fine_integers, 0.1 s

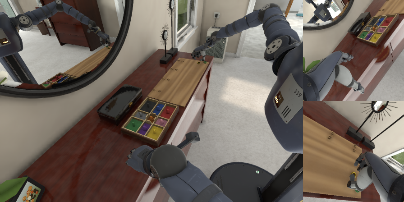R 358 -737 825, 1 1 -100, 86 -50 0, 18, tips 17 24 106, 17 70 108, 7 44 74, -10 40 66, -21 39 59. L 539 225 951, 0 0 -100, -77 64 0, 96, tips 15 12 123, 21 -106 124, 4 -106 125, -13 -107 122, -28 -104 102. Base. Camera 443 475 1461, 19 -73 -65, -98 -18 -9
35818,-73730,82485,-27212,-15624,-207,1767,1677,2409,10649,1689,6990,10805,661,4361,7418,-1010,3999,6607,-2145,3934,5943,53863,22522,95137,-13327,28418,25,9600,1505,1199,12309,2111,-10566,12424,396,-10619,12530,-1255,-10690,12154,-2815,-10437,10222,0,0,0

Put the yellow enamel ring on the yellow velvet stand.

34863,-76112,82381,-27516,-15179,-107,1788,1725,2472,10651,1687,6995,10800,662,4372,7368,-1012,3998,6611,-2120,3893,5922,53888,22554,95116,-13329,28419,30,9600,1503,1197,12309,2112,-10565,12424,396,-10618,12530,-1257,-10691,12154,-2817,-10436,10223,6,-6,4
